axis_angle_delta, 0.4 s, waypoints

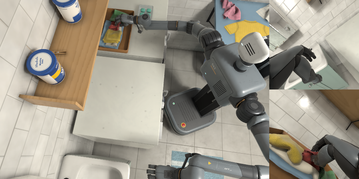R 490 -720 923, 60 -33 -73, 65 -34 68, 7, tips 16 40 122, 25 62 125, 6 64 125, -14 59 122. L 608 319 1066, 18 -6 -98, -91 38 -19, 60, tips 16 -8 124, 27 -85 125, 6 -85 125, -16 -85 121. Base. Camera 692 213 2095, -11 -31 -94, -94 34 0

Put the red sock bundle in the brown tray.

right position: -0.6 0.3 -1.1; rotation: 0.61 0.72 0.33 1.0; gripper: 0.0; thumb: 0.4 2.3 -1.1; index: -0.2 -1.8 -0.7; middle: 0.0 -1.1 -0.4; ring: 0.0 -0.2 -0.1
left position: 0.0 0.0 0.0; gripper: 6.0; thumb: 0.0 0.0 0.0; index: 0.0 0.0 0.0; middle: 0.0 0.0 0.0; ring: 0.0 0.0 0.0
base: 0.0 0.0 0.0
